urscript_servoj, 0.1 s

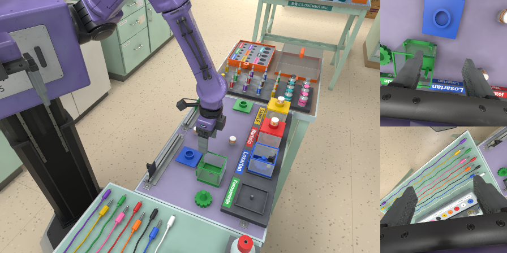R joints 143 29 72 112 104 103 -139, 355 -47 410, 0 0 -100, 0 100 0, 94. L joints 134 6 -20 112 33 -30 -8, 426 381 96, -2 -1 -100, -42 91 0, 66. Torso joints 823. Base. Camera 840 -46 704, -56 48 -68, 65 76 0
servoj([2.4929, 0.5068, 1.2629, 1.9487, 1.8134, 1.7938, -2.4237]) # right
rq_move(0) # right
servoj([2.3368, 0.0969, -0.3443, 1.9527, 0.5675, -0.5228, -0.1473]) # left
rq_move(76) # left
set_torso([0.823])
set_base([0.000, 0.000, 0.0000])

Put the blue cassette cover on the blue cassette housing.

servoj([2.4922, 0.5054, 1.2627, 1.9471, 1.8131, 1.7929, -2.4236]) # right
servoj([2.3582, 0.1085, -0.2648, 2.1375, 0.5497, -0.2858, -0.2379]) # left
